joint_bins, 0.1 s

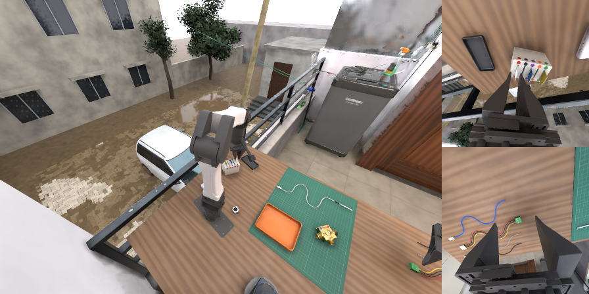R joints 1 28 72 83 89 -2, 398 -296 111, -6 1 -100, -4 100 1, 75. L joints -24 -1 112 62 96 41, 305 399 90, 7 15 -99, -91 41 0, 17. Camera -105 62 651, 49 55 -68, 75 -67 0

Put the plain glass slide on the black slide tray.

128 128 128 128 128 128 255 128 128 130 126 128 128 56
